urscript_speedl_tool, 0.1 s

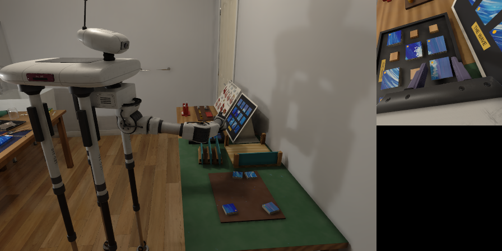R 194 678 1547, -1 67 75, 100 0 1, 57. Base. Camera 725, -1 38 93, 100 2 0

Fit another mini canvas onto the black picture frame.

speedl(in_tool([0.148, 0.043, -0.204, -0.52, 0.00, 0.47]), a=5)
rq_move(123)
set_base([0.000, 0.000, 0.00])
